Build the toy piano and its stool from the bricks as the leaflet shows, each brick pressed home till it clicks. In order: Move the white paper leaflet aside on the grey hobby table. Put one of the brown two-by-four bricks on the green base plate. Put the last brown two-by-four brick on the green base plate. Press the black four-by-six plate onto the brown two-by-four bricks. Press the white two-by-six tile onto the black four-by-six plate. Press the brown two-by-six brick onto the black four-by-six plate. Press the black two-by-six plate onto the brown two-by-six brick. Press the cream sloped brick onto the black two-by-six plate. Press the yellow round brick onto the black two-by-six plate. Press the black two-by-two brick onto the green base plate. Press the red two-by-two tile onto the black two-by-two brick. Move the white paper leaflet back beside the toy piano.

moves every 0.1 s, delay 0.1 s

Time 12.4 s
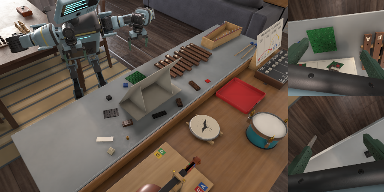C545 R391707539499600500592501538110e317664524 L493708580500600499592501539110e512678651

hold
B503502502
B510506506
B520512512
B530519518
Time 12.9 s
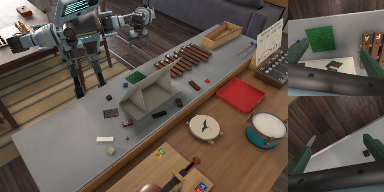C545 R394707538500600500592500539110e319664522 L496707580500600499592500540110e514678651

B538525523
B545529527
B551532530
B554535533
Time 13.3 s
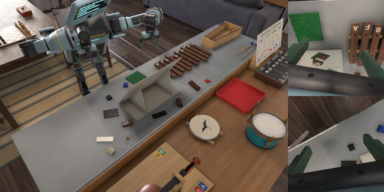C545 R419707528499600500589500546110e342664509 L517707578500600499589501546110e528678650

B555536534
B555536534
B553535532
B549532529
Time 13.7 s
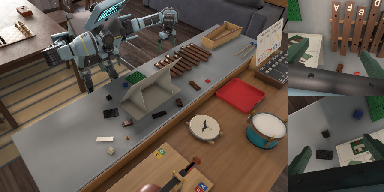C545 R454707518499600500584501554110e379664492 L547708578500600499583501555110e550678651

B543528526
B536523522
B528518517
B519511511
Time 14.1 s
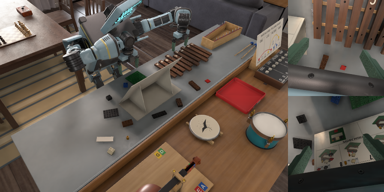C545 R481707514499600500580501560110e410664481 L569708580500600499579501561110e568678653

B508505506
hold
hold
hold
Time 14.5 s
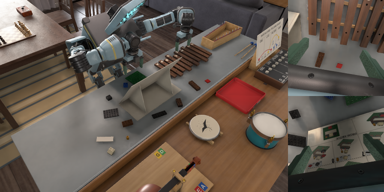C545 R486707513499600500579501562110e419664479 L573707581500600499578501562110e572678654

hold
hold
hold
R492500495503505499497
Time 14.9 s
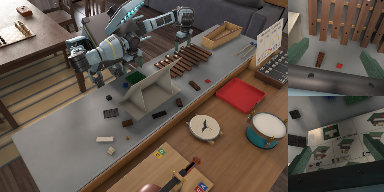C545 R486707513499600500579501562110e418664479 L573708581500600499578501562110e572678654

R484499488506511497491
R475499481509517496500
R469499476512521496494
R465498474514523496500e443517490
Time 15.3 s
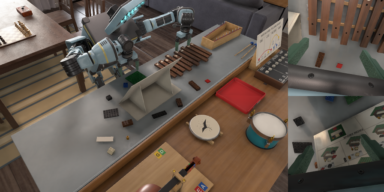C545 R478707507505599510589491545095e408667475 L573708581500600499578501562110e572678654

R464498473515524497494e441516495
R465498474515524499500e445517499
R465498474516523500493e451517503
R465498473516522501500e453517506
